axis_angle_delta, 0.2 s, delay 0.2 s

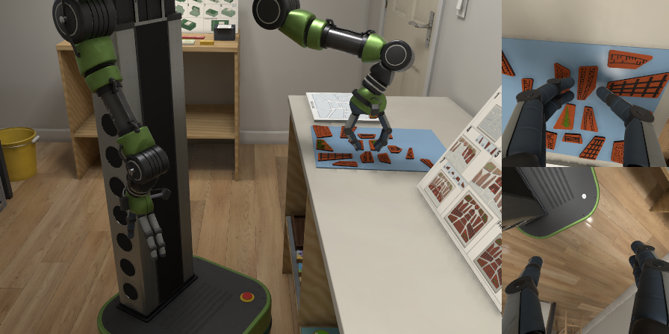R 58 -219 650, 12 -9 -99, 94 -32 14, 126, tips 0 -75 146, 12 74 147, -12 74 147. L 473 207 863, 11 0 -99, -89 -44 -10, 32, tips 0 25 145, 12 -24 146, -12 -24 146. Base. Camera 804 -941 1347, -46 77 -43, 85 52 1

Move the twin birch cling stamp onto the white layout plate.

right position: 0.0 0.0 0.0; index: 0.0 0.0 0.0; middle: 0.0 0.0 0.0
left position: 0.0 -0.1 -1.4; rotation: -0.01 1.00 -0.10 5.2; gripper: 3.2; thumb: 0.0 0.0 0.0; index: 0.0 0.0 0.0; middle: 0.0 0.0 0.0
base: 0.0 0.0 0.0
